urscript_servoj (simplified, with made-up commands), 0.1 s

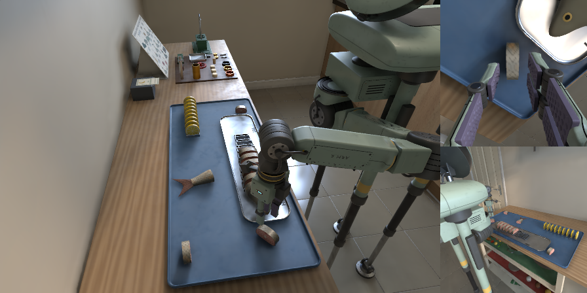R joints -102 104 75 108 72 99 42, 541 325 102, 0 0 -100, -78 -63 0, 34. Torso joints 563. Base. Camera 708 758 700, -9 -77 -63, -99 14 -2
servoj([-1.7838, 1.8128, 1.3089, 1.8786, 1.2537, 1.7333, 0.7389])
rq_move(183)
set_torso([0.563])
set_base([0.000, 0.000, 0.0000])

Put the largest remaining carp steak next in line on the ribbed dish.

servoj([-1.7874, 1.8090, 1.3128, 1.8852, 1.2621, 1.7271, 0.7371])
set_base([0.000, 0.000, 0.0001])
